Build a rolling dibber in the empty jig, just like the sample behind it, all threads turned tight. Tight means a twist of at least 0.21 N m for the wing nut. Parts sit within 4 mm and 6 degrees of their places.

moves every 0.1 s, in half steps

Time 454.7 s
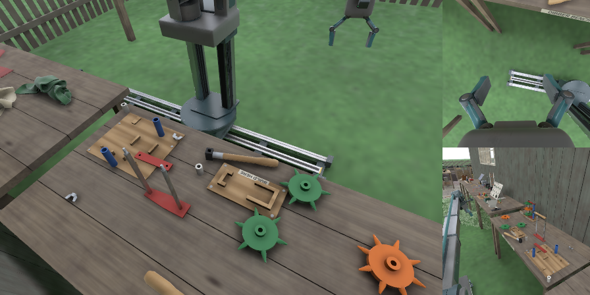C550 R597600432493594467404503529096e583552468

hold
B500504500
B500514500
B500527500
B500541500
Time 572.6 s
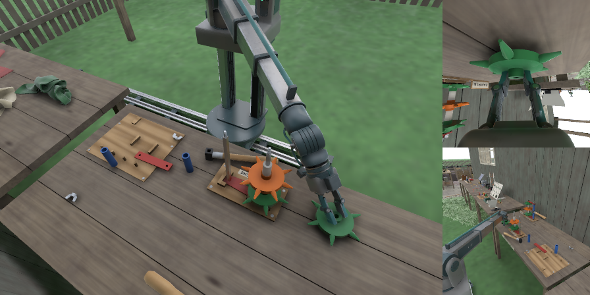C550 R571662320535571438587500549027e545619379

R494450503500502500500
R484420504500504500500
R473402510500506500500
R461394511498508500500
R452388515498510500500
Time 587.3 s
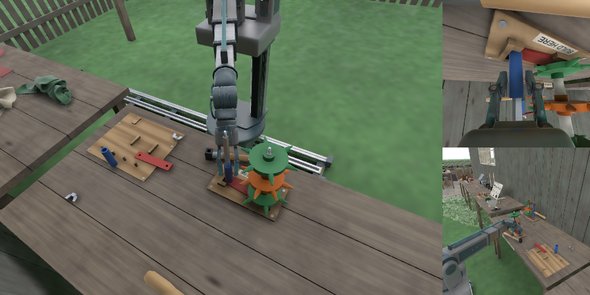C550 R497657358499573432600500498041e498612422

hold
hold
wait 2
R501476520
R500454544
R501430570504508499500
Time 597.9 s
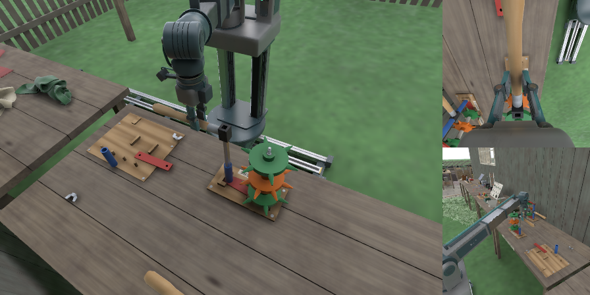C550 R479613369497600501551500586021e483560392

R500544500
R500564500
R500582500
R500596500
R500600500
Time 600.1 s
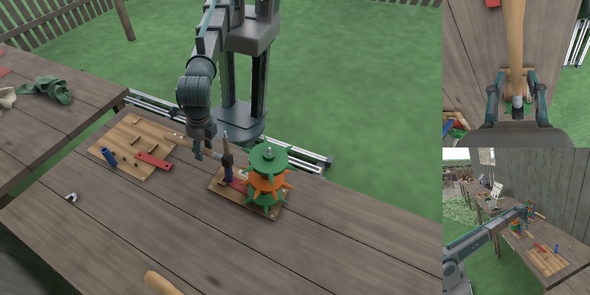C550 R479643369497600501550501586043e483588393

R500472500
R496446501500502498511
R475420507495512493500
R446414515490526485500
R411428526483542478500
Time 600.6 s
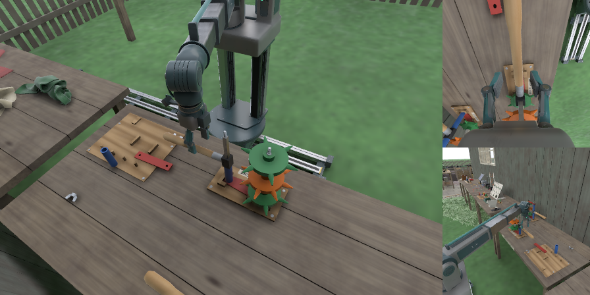C550 R474632370501600498557501582054e479579394

R383452532478552475500
R368472536474560473500
R360488539470562474500
R358498539469564476500
R358506541467566480500
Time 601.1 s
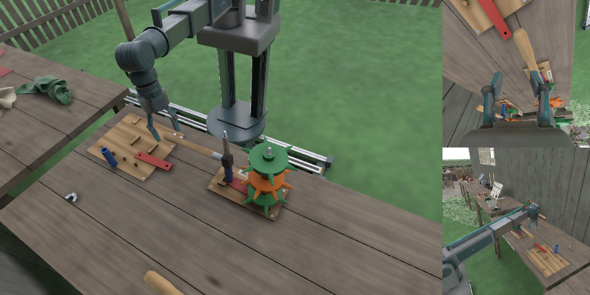C550 R449628377513596477584501554054e452575411

R358518541467566482500
R358526541466568486500
R360536543466568490500
R363542545465568493500
R365548546465568497500
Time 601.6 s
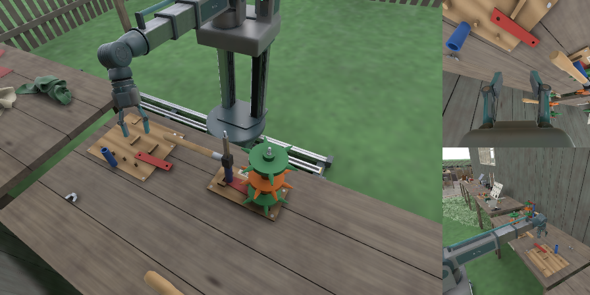C550 R425632384507589454599501516054e433584432

R365552546466566499500
R369552546466564503500
R377550545466562505500
R398544540473552506500
R423534531479540507500
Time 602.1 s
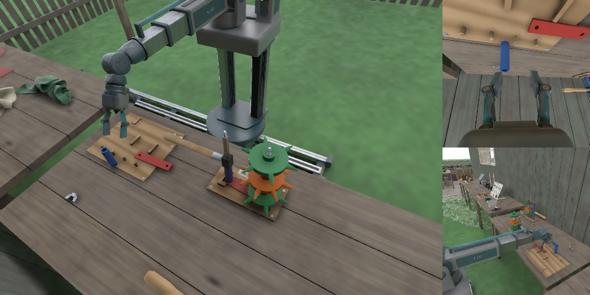C550 R399643393482575437596500472054e424598449

R452520521
R477510509494514503500
R491504505498506502500
hold
hold
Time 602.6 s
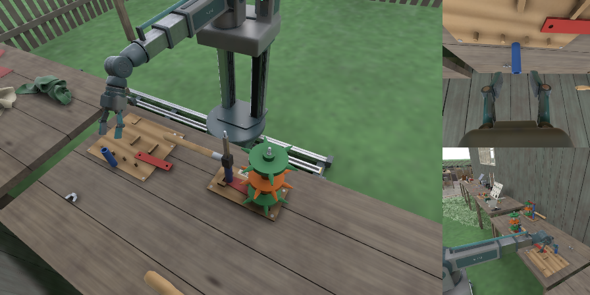C550 R395645395475572436593500464054e423602452

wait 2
R494512489
R491526475
R484544460
R481556450
R481560448
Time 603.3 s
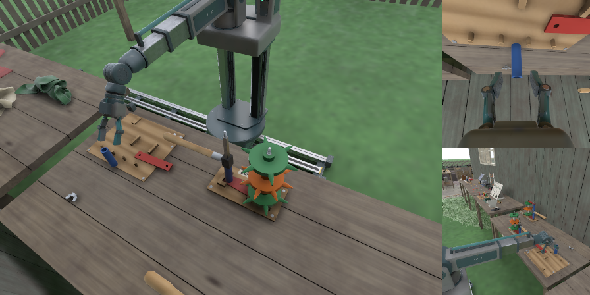C550 R393650390475572436593500464054e421607447

R481558448
R484548458
R488536467
R493522481
R497510490
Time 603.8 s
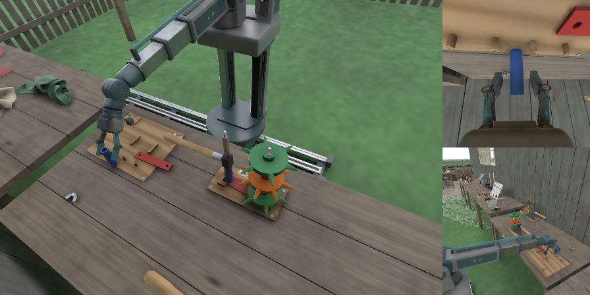C550 R390659382475572436593500464054e418614439

hold
R500502500500500500460
R500500500500500500460
R500500500500500500460
R500500500500500500460
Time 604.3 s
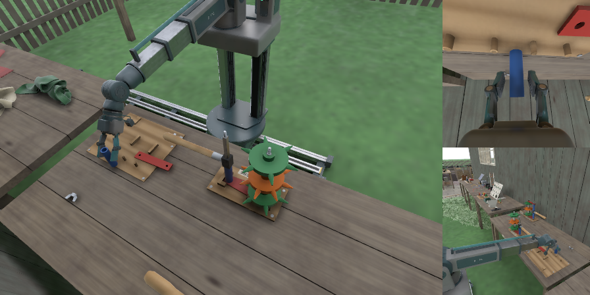C550 R390659382475572436593500464040e418615439

R500500500500500500460
hold
hold
hold
R504476499
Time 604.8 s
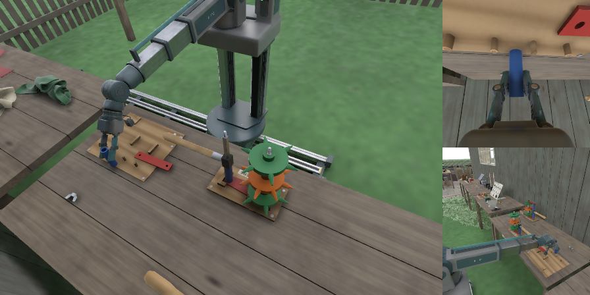C550 R390659382475572436593500464024e418615439

R510452499
R529428494500498500500
R551416489500496500500
R575416484500494500500
R592416480500492500500
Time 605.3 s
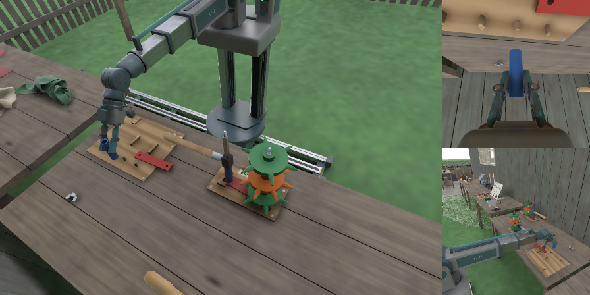C550 R398646380476572435594500466024e423605438

R606420476500490500500
R613420473500488500500
R621422472500488500500
R627420471500486500500
R631420470500484500500
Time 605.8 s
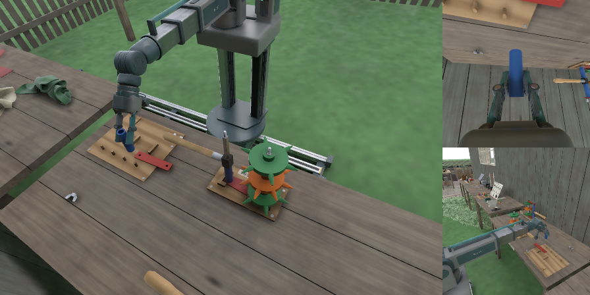C550 R420630375481573434596501473024e439591436

R633420470498484498500
R635420470498482498500
R637422469498482498500
R637422469500480500500
R639422469500480500500
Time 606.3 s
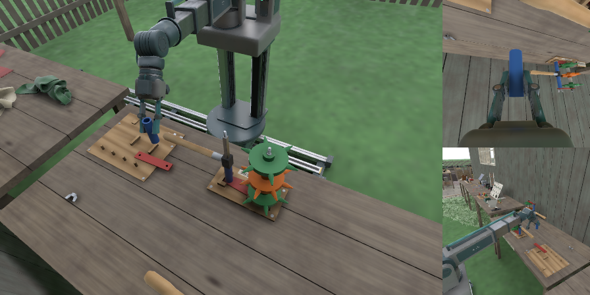C550 R446615369489572432599501485024e458579432

R639424469500478500500
R639424469500478500500
R639426469500476500500
R639426469500474500500
R643430469500472498500
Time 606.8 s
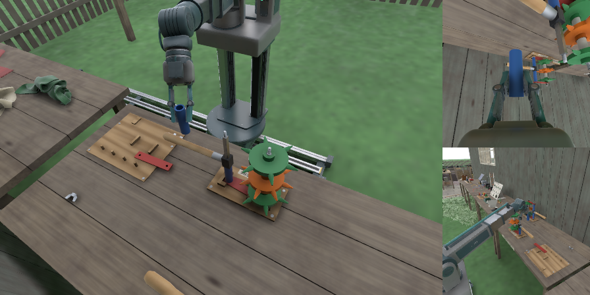C550 R470602364498573431600501498024e476566427

R643436471500472498500
R635456472498474498500
R618478474498476500500
R584504481
R551520489500490500500
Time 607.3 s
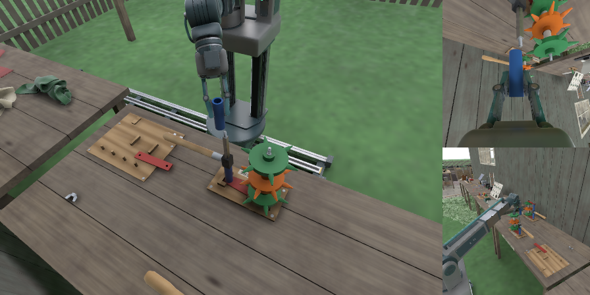C550 R495595358510572431599501515024e491560422

R522522495
hold
R502506500500498500500
hold
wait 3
R500504500
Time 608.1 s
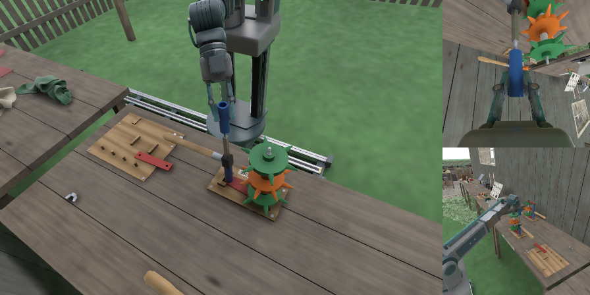C550 R497597358511572432599501517024e492562421

R498510500
R498518500
R498526500
R500532500
R500536500
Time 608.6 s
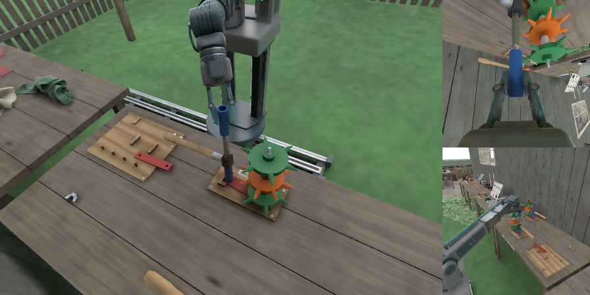C550 R497600358511572432599501517024e492565421

R500546500
R500556500
R500576500
R500594500
R500594500
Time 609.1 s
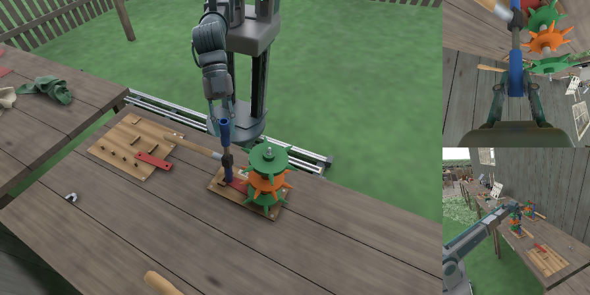C550 R497612358511572432599501517024e492575421

R500582502
R500562502
R500544502
R500528500
hold
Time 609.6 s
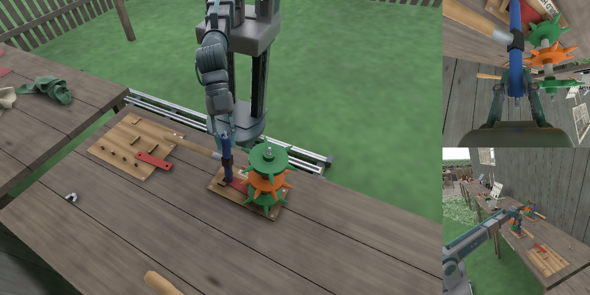C550 R497625358511572432599501517024e492585422

hold
hold
R500504500502500500522
hold
hold
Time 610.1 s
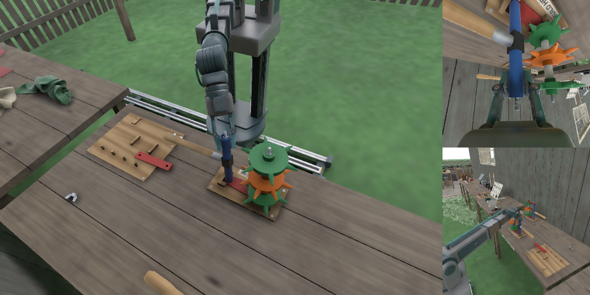C550 R497625358511572432599500517030e492586422

R500500500500500500500
hold
hold
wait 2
R497478521
R492454543500500500507
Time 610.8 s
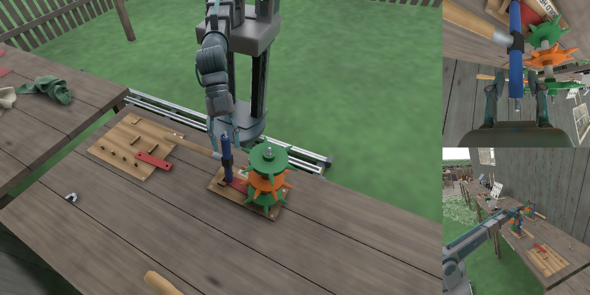C550 R497625358511572432599500517046e492586422

R475434570502496500500
R457432586504490499500
R427454589508478501500
R400484584512468502500
R381510575517460504500
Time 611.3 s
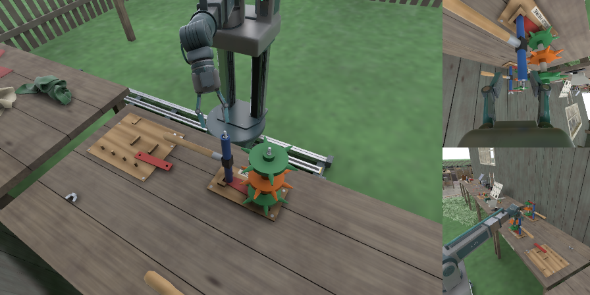C550 R487615373516575436597500525053e482576434

R372528566519454506500
R369538558519450508500
R366546554517448510500
R366552550518448512500
R365556546516448514500
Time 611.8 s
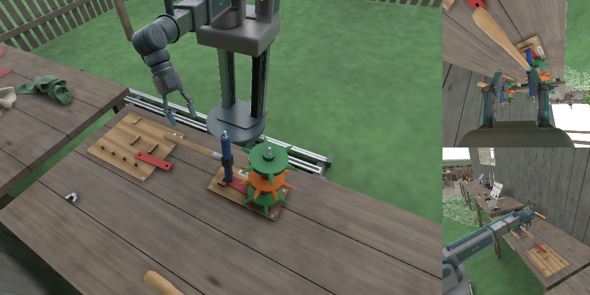C550 R462622385530583453584500554053e454578435

R368564538516448514500
R369572532516448514500
R375584517516452514500
R383594504514454516500
R397604488512460517500
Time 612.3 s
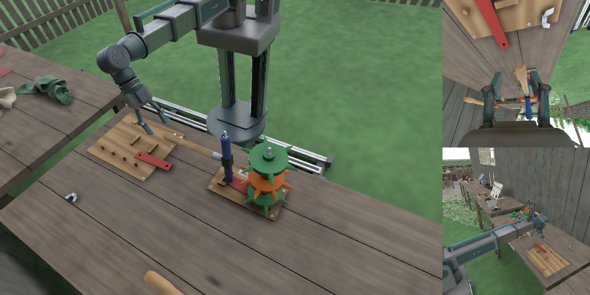C550 R438636390535589472562500579053e430586428

R410608476510464517500
R430598471510472515500
R448580473508480511500
R467550482505488507500
R485526490
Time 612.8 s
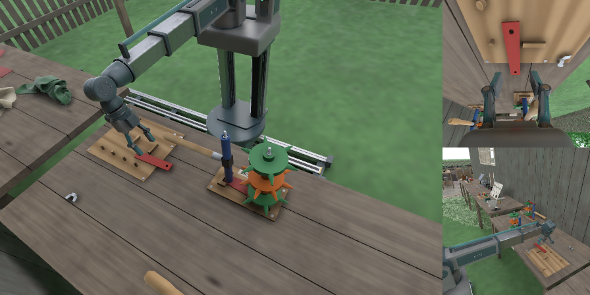C550 R424653385532593484546499589053e419599416

R494510497
hold
hold
hold
hold
R506518497
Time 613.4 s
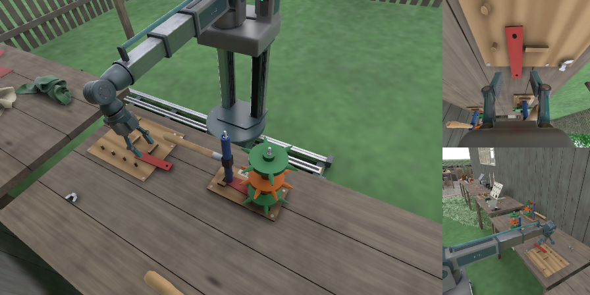C550 R424655385531594485545500589053e418600415

R513538492
R519560489
R522572487
R521566489
R517554492
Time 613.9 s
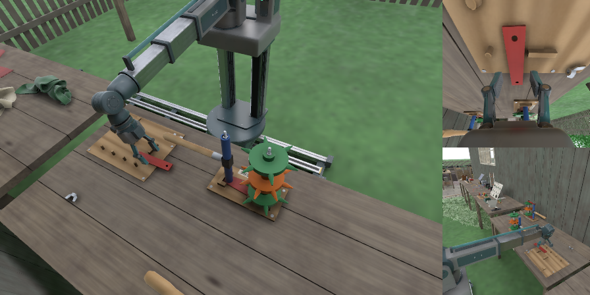C550 R427664383531594485545499589053e421609414

R511532494
R506516497
hold
hold
R500502500500500502460
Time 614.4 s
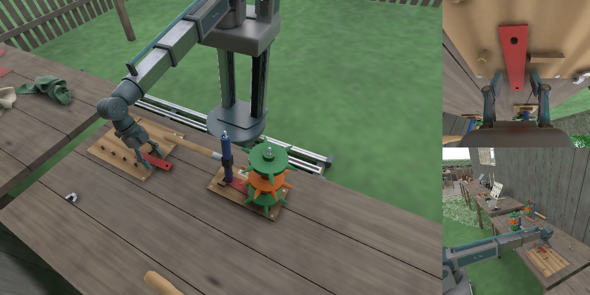C550 R428669383531594485545500589054e422613413

R500500500500500502460
R500500500500500500460
R500500500500500500460
R500500500500500500463
hold
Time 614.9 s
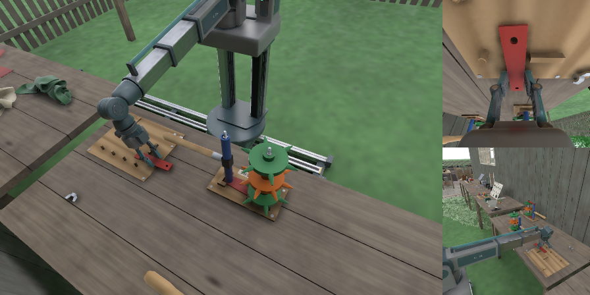C550 R428669383531594485545500589032e422613413

hold
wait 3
R502478498
R505454495
R516428484
R529414472
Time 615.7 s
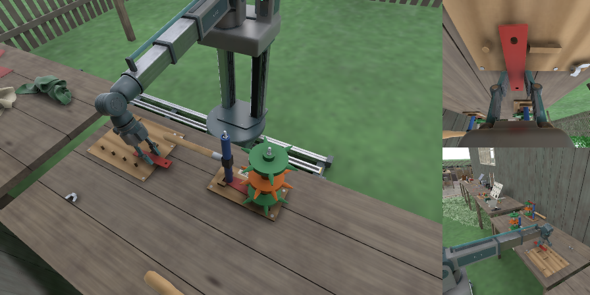C550 R429662381530594485545500589031e423608413

R541410456500502500500
R551410447
R558410440
R566410437498502500500
R574408434
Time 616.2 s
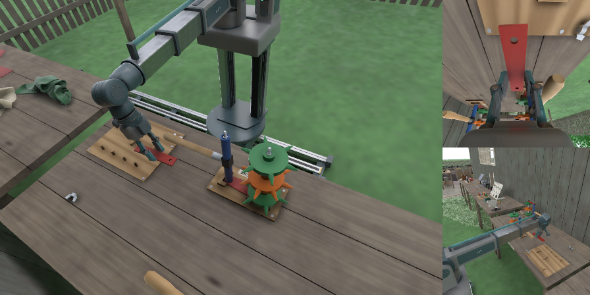C550 R439645371530594484546500589031e431593404

R580404433500502500500
R584402434500504498500
R590402435
R595402441
R601402444
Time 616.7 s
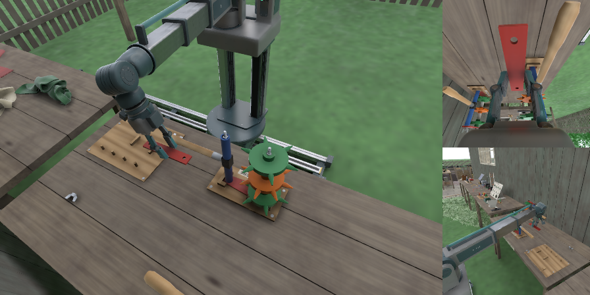C550 R456627359530594484548500588031e445577392

R606404449500502500500
R611406455
R616410460
R620416466500502500500
R626422473
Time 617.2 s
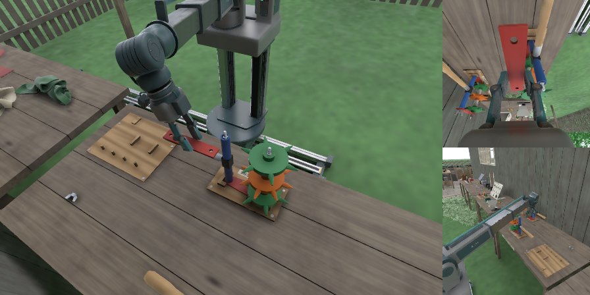C550 R475611351529594484549500587031e464562384

R633432482500504498500
R640446491
R643464497
R632490502
R612512507500502500500
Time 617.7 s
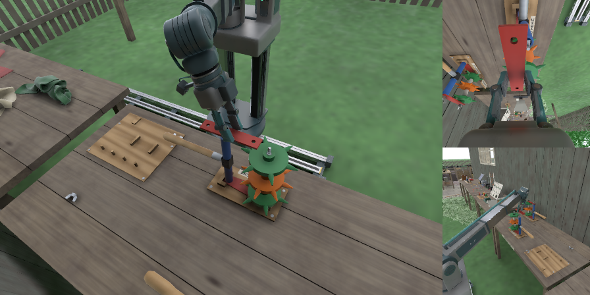C550 R504602349529594483550500586031e487554382

R578526508
R545532506
R520524501
hold
R502506500
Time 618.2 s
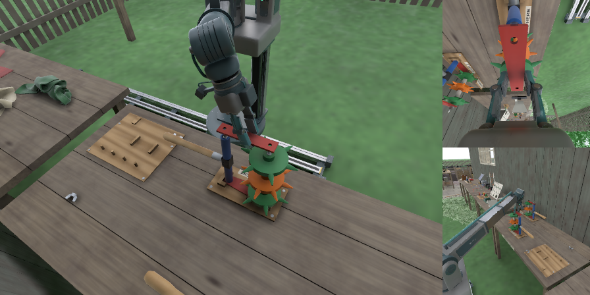C550 R512606349529594483551500586031e496558383

hold
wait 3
R498500500
R498504500498500500500
R498512500
R500518502
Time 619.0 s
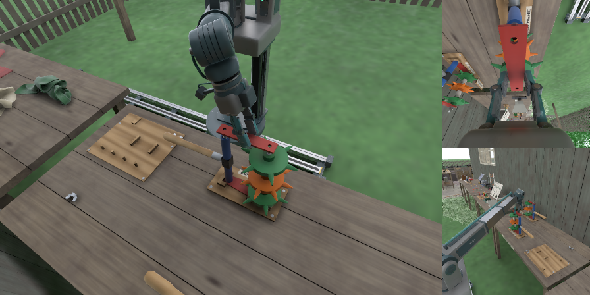C550 R511607349529594482551500586031e495559384

R500520502
R500522500
R500522500
R500522500
R500518500
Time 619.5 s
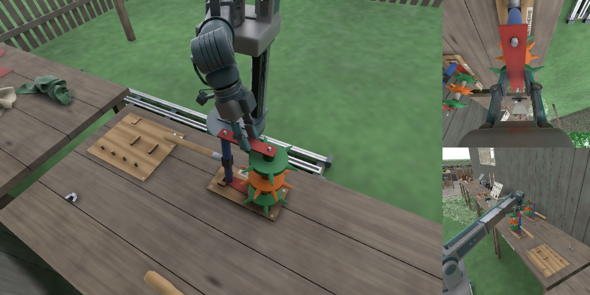C550 R511612349529594482551501586031e496563384

hold
hold
hold
R500502500500500500520
hold
hold
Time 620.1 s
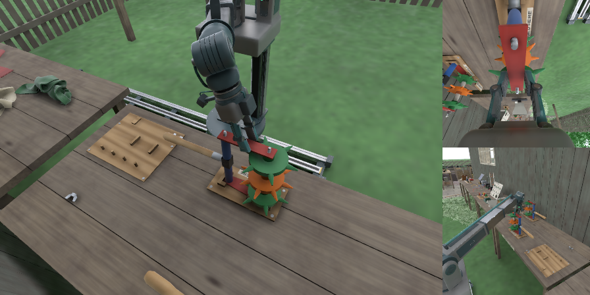C550 R511613349529594482551501586032e496564384

hold
hold
hold
hold
hold
R493474505
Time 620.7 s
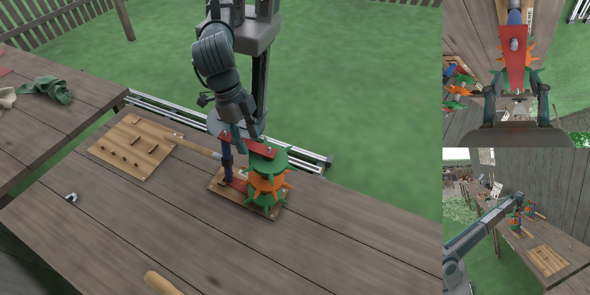C550 R511613349529594482551501586052e496564384

R482452513500502500512
R456436532500514500500
R433442553500526498500
R411470573498542498500
R401504586498556498500
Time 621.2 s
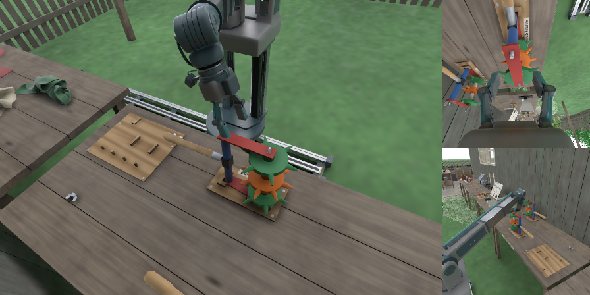C550 R501604357527594478562501578064e489556392

R403536592498564498500
R408556595498568498500
R414570596498570498500
R416578596496572499500
R420582596496572499500
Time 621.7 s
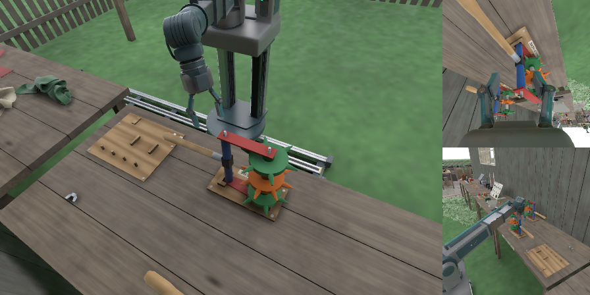C550 R484615375515593466591501543064e479566416

R420584596496570499500
R422586595498570498500
R422588595498570500500
R424588595498568500500
R426588595496568501500
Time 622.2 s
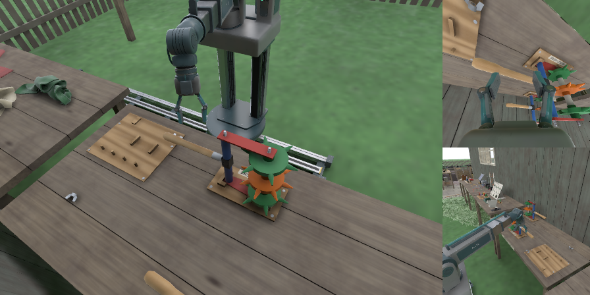C550 R469632394499592461600500498064e475581438

R426590595496568501500
R426590593496568501500
R427590591496566501500
R431586586498562502500
R443572574498550502500
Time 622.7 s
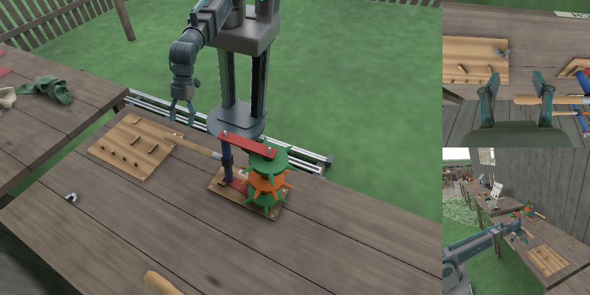C550 R455649411482591463590500456064e472596455

R457554556498538502500
R475534536498524500500
R486518518500514500500
hold
hold
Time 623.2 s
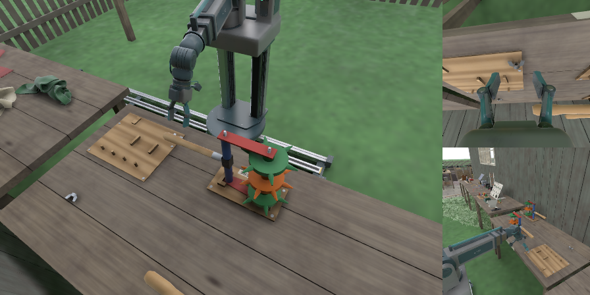C550 R450655417476591465582500443064e471602461

hold
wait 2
R495518495
R490536487
R485558478
R482568474
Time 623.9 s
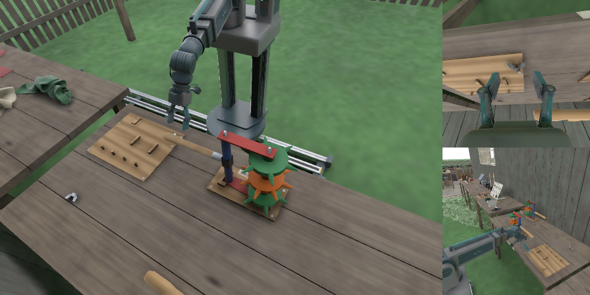C550 R449659415476591465582500443064e470605459

R485562476
R487550482
R492532487
hold
hold
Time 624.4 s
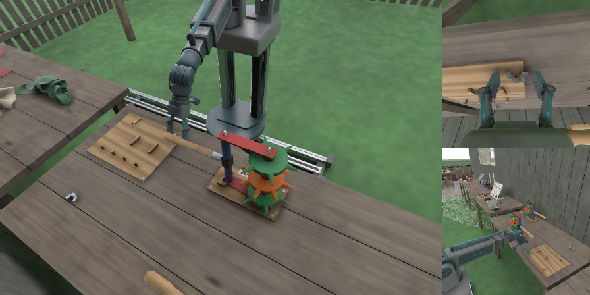C550 R447668412476591465582500443064e468613455

R500502500500500500460
R500500500500500500460
R500500500500500500460
R500500500500500500460
R500500500500500500460
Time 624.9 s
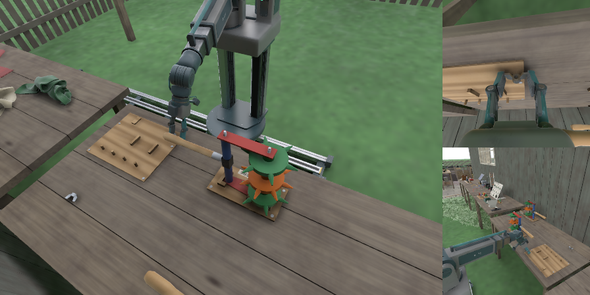C550 R447668411476591465582500443043e468613455

R500500500500500500490
R500500500500500500490
R500500500500500500490
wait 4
R502476500
R504452497504504497500
R515426492509512493500
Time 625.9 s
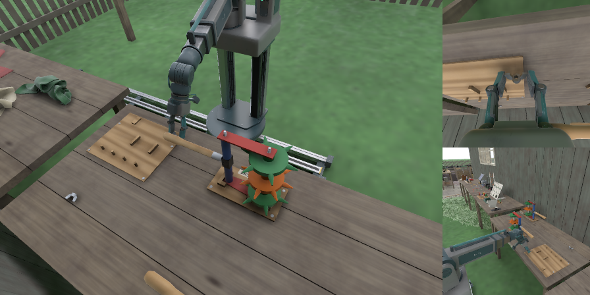C550 R447664411476591466582500443042e468611455

R530414484517522488500
R547408475523532479500
R562404467529540472500
R574402462530548466500
R583400459531552461500
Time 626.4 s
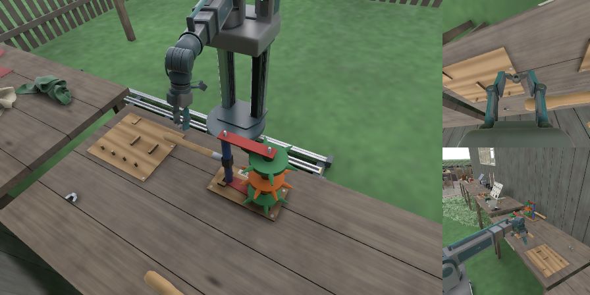C550 R457647406486598485566498425042e471594441

R591400453531554458500
R596400451528556454500
R600400448526556452500
R602400446522556451500
R603400440517556449500
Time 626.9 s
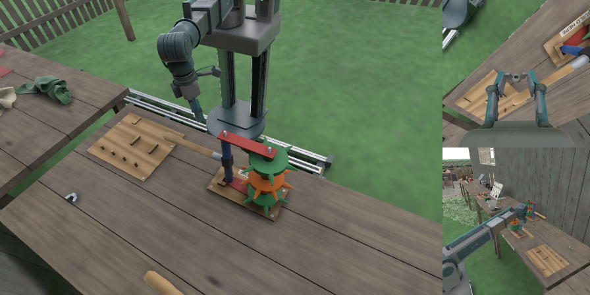C550 R476628397513599502534498406042e473576421

R602404434515556448500
R603408428511556446500
R600412422507556447500
R599416414503556445500
R596422406499556446500
